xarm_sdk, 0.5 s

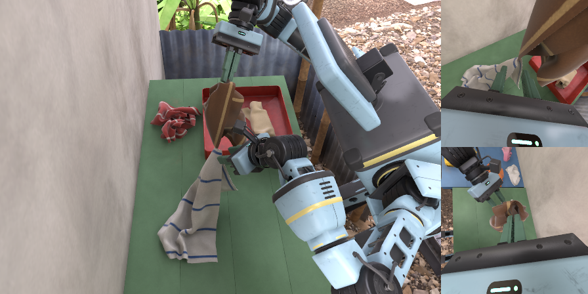R 524 14 441, 29 65 -70, 92 0 39, 3. L 527 117 273, 53 -55 -64, -72 -70 0, 32. Base. Camera 583 736 974, -4 -68 -73, -100 6 0
right.set_servo_cartesian([523.9, 13.7, 440.7, 151.2, -36.9, 108.1])
right.set_gripper_position(21)
left.set_servo_cartesian([527.3, 116.7, 272.8, 179.7, -50.0, -45.4])
left.set_gripper_position(247)
base.move(0.0, 0.0, 0.0)

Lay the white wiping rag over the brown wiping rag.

right.set_servo_cartesian([523.7, 13.6, 441.0, 151.1, -36.9, 108.2])
right.set_gripper_position(0)
left.set_servo_cartesian([545.4, 98.3, 250.7, 179.7, -50.1, -45.4])
base.move(-0.1, 0.0, 0.0)
